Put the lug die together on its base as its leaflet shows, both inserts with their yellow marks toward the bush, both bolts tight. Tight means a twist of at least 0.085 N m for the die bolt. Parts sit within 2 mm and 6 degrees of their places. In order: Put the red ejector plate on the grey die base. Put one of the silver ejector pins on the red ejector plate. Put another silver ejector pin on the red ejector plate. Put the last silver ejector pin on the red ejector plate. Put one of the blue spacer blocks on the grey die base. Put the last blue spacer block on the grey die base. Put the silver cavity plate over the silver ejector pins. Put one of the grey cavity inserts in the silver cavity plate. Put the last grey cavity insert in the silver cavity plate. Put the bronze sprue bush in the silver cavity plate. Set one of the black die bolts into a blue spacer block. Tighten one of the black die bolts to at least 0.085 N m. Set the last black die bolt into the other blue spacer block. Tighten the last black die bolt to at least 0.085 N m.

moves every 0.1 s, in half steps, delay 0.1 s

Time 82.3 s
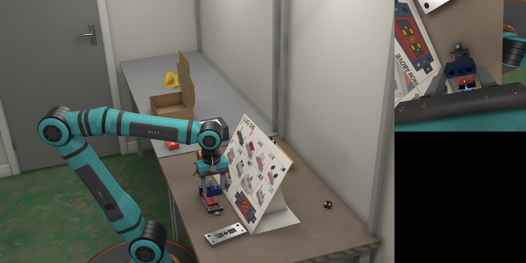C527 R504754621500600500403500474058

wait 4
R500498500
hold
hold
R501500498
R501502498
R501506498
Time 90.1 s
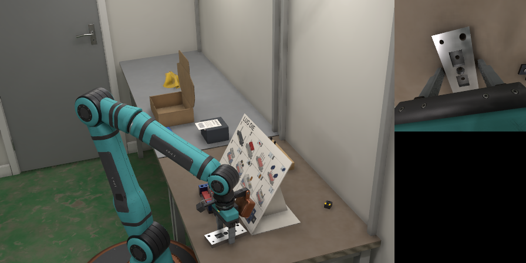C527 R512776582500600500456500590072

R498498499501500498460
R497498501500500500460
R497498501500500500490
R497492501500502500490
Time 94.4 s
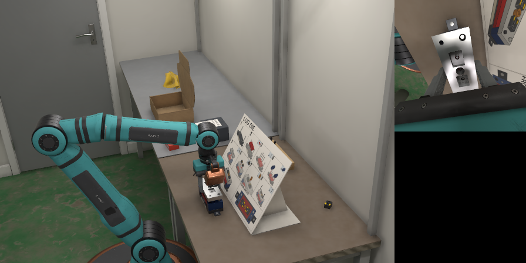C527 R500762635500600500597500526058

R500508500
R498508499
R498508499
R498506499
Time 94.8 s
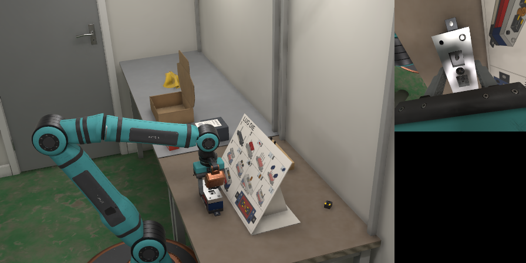C527 R500765635500600500597500526058

hold
hold
hold
R500494500
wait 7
R498498499500500500510
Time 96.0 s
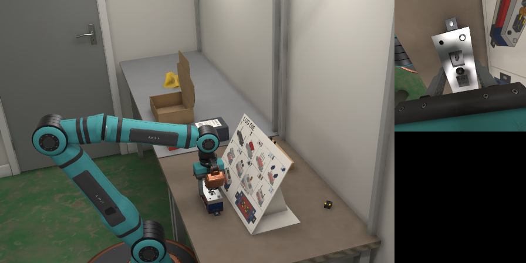C527 R500765635500600500597500526058

R498498499500500500508
hold
hold
R500498500
R500486500
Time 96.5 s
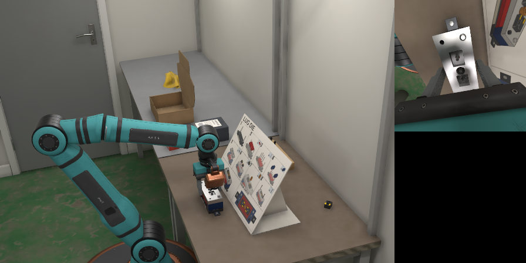C527 R500765635500600500597500526066

R501474502
R499468510
R498470524
R496470553
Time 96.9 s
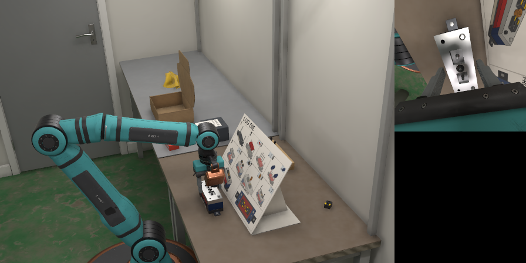C527 R500762635500600500597500526066

R494468581
R493468602
R494468614
R496468623502502501500
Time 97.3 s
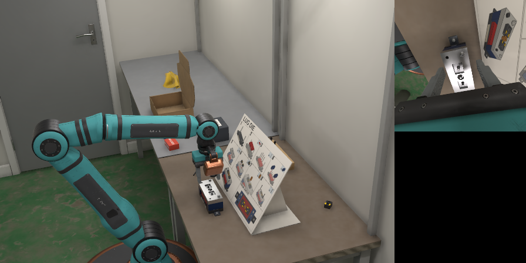C527 R499757647500600499597500526066

R498468630
R501468635
R505468638
R509470639
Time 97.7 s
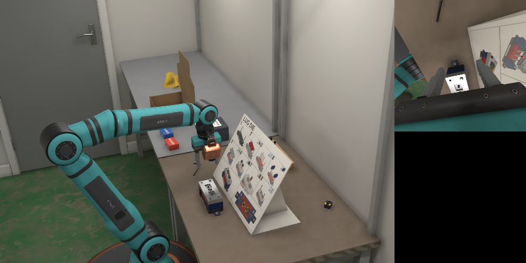C527 R499752667500600499597500525066

R516472638
R524478638
R533482637
R544488633
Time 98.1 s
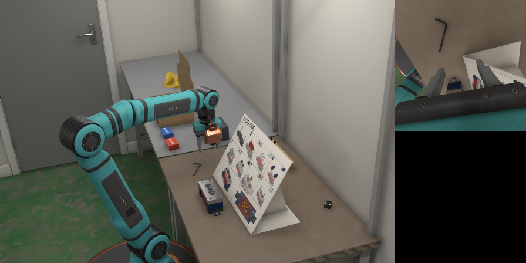C527 R502747690500600499597500525066

R555494628502502501500
R568502621
R578510613
R587520605
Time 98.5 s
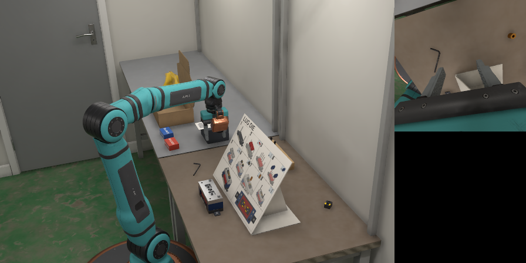C527 R511746711500600499597500524066

R595526596
R602534588
R606538580
R608542573
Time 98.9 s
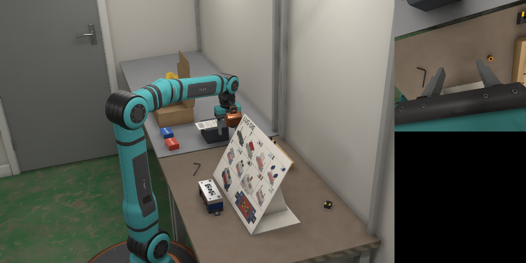C527 R526750728499600499597501524066

R609546567500502498500
R610548563
R611552561
R606552555
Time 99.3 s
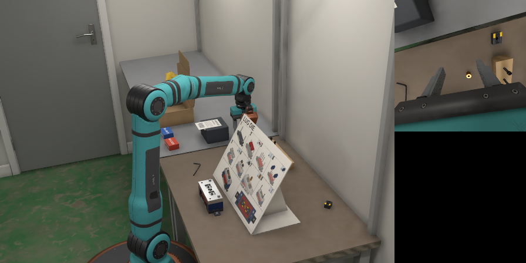C527 R544757740499600499597501524066

R599550549
R579540538
R555530526
R532518514
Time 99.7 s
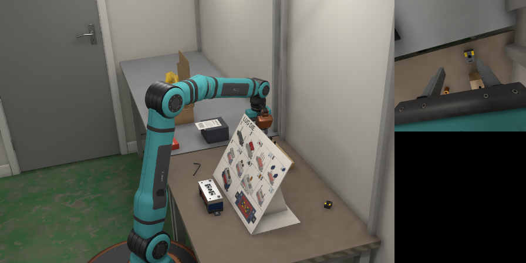C527 R561766749499600499597501523066

hold
hold
hold
hold
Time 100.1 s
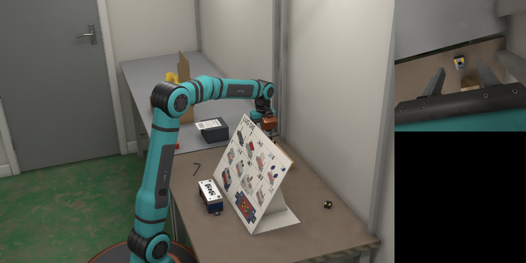C527 R565769751500600500597500523066

hold
hold
R497496497
R497494495
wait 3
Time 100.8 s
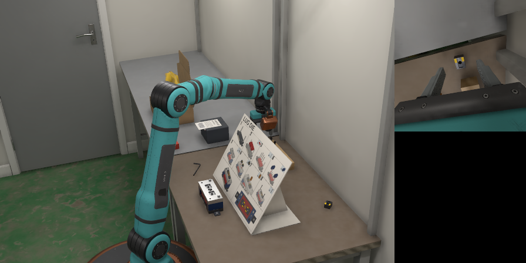C527 R565769750500600500597500523066

R498510500500500500470
R498522501
R498530501
R498528501
R498520500
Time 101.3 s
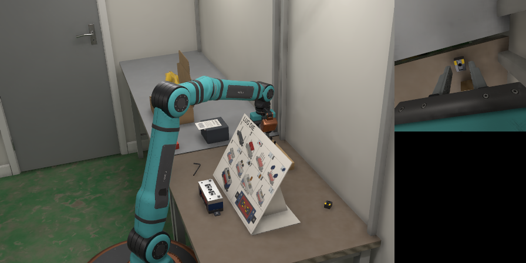C527 R565771751500600500597500523036

hold
hold
hold
hold
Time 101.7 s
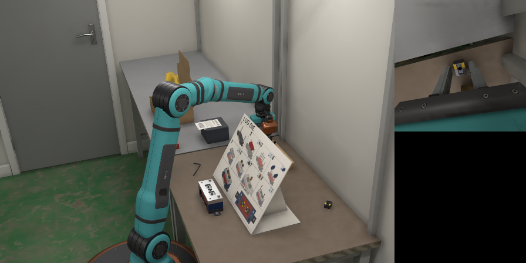C527 R565775751500600500597500523036

R497496497500502500464
hold
hold
hold
R499490498502498500500
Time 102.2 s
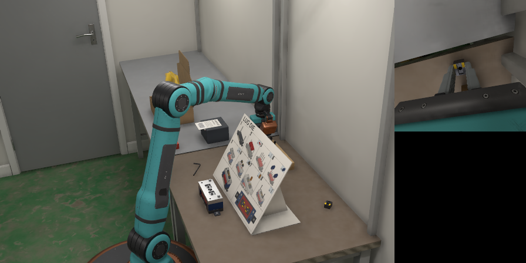C527 R565774751500600499597500522022

R495480497502494500500
R483468486500482500500
R460460470500464498500
R437454452501446498500
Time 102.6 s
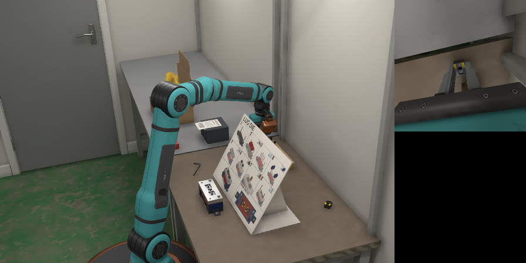C527 R564772750499600500597501526022

R418448437500430500500
R407448428500422500500
R402448425500416500500
R401450421500416500500
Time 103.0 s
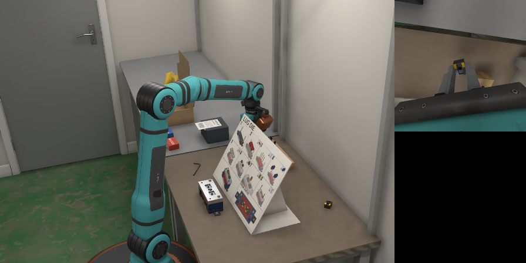C527 R551764740500600500578500563022

R401450419500414500500
R402452418498414501500
R402454416498414501500
R405456413498416501500
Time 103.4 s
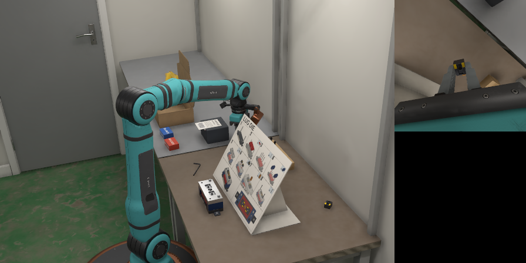C527 R534756727500600500538500592022

R406458409500416500500
R409460406500414500500
R414462403500414500500
R420468397500414500500
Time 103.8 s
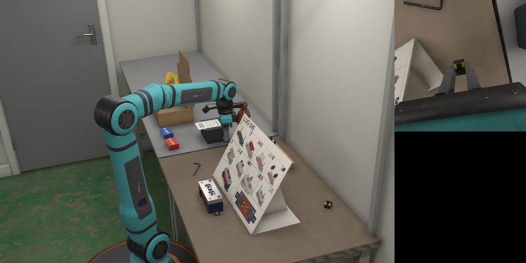C527 R519750712501600500490500599022

R425474390500416502500
R433480384499416502500
R441488380500414500500
R451498375498414499500
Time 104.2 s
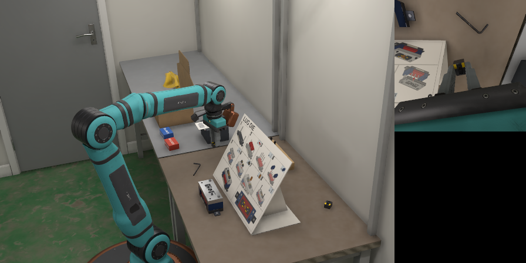C527 R507746693500600500444500583022

R460506372498414499500
R468512371497414500500
R475518370498414501500
R481524370498414501500
